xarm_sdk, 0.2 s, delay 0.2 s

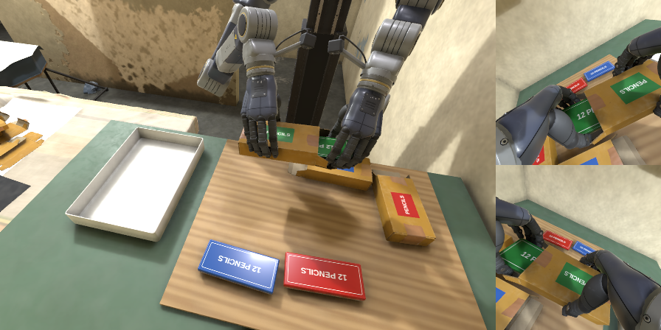R 482 -102 175, 0 29 -96, 100 0 0, 87, tips 15 -4 124, 21 97 126, 5 97 125, -12 96 122, -28 99 105. L 488 28 174, -1 -23 -97, -100 5 0, 66, tips 15 -6 124, 21 -87 125, 4 -87 125, -12 -87 121, -28 -84 109. Base. Camera 919 -87 547, -67 -12 -74, -20 98 3
right.set_servo_cartesian([481.8, -101.5, 175.2, -179.8, -16.8, 89.7])
right.set_gripper_position(768)
right.move_thumb(14.9, -4.4, 124.4)
right.move_index(20.9, 97.5, 125.8)
right.move_middle(4.5, 97.2, 125.3)
right.move_ring(-12.2, 96.3, 121.8)
right.move_little(-28.2, 98.5, 105.5)
left.set_servo_cartesian([488.0, 28.1, 174.1, -179.9, -13.1, -93.0])
left.set_gripper_position(583)
left.move_thumb(15.4, -6.5, 124.5)
left.move_index(20.9, -87.1, 125.4)
left.move_middle(4.0, -87.5, 125.4)
left.move_ring(-12.4, -87.4, 121.4)
left.move_little(-27.6, -84.0, 109.0)
base.move(0.0, 0.0, 0.0)

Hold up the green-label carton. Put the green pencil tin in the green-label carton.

right.set_servo_cartesian([481.8, -101.1, 175.5, -179.8, -16.8, 89.7])
right.set_gripper_position(634)
right.move_thumb(12.8, 13.6, 125.6)
right.move_index(20.2, 88.4, 127.4)
right.move_middle(4.0, 95.1, 125.3)
right.move_ring(-11.6, 94.0, 121.9)
right.move_little(-29.1, 98.0, 105.7)
left.set_servo_cartesian([488.2, 28.5, 174.4, -179.9, -13.3, -93.0])
left.set_gripper_position(668)
left.move_thumb(15.5, -0.9, 124.5)
left.move_index(21.0, -92.4, 125.4)
left.move_middle(3.9, -93.6, 125.6)
left.move_ring(-12.4, -93.4, 121.4)
left.move_little(-27.7, -89.3, 109.0)
